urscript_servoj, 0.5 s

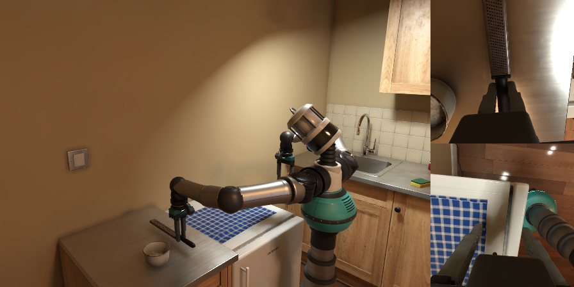R joints 119 53 -104 127 -70 88 -19, 304 -148 204, -1 0 -100, -100 0 1, 62. L joints 99 77 -104 80 94 -84 4, 382 469 99, 1 -1 -100, 1 -100 1, 17. Torso joints 251. Camera -546 1141 779, 71 -66 -24, -68 -73 0
servoj([2.0821, 0.9240, -1.8124, 2.2179, -1.2182, 1.5312, -0.3249]) # right
rq_move(57) # right
servoj([1.7262, 1.3433, -1.8209, 1.4015, 1.6337, -1.4735, 0.0619]) # left
rq_move(202) # left
set_torso([0.251])

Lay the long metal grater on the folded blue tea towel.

servoj([2.0816, 0.9252, -1.8127, 2.2187, -1.2191, 1.5307, -0.3252]) # right
servoj([1.7622, 1.2049, -1.8062, 1.6125, 1.6430, -1.5043, 0.2069]) # left
rq_move(255) # left
